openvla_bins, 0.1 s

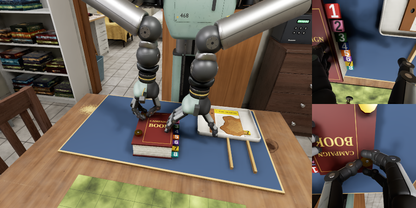R -42 39 717, -7 84 54, -100 -9 0, 19, tips 0 -12 141, 23 3 140, 0 25 147, -23 2 140. L 124 94 657, -6 84 54, 98 16 -14, 126, tips 0 85 139, 23 -83 141, 0 -83 141, -23 -83 141. Base. Camera 506, -1 -84 -54

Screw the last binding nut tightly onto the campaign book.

128 128 127 128 163 150 9 128 128 128 128 128 128 128 127 128 128 128 128 128 128 128 128 128 128 255 128 128 128 128 128 128 128 128 128 128 128 128 128 128 128
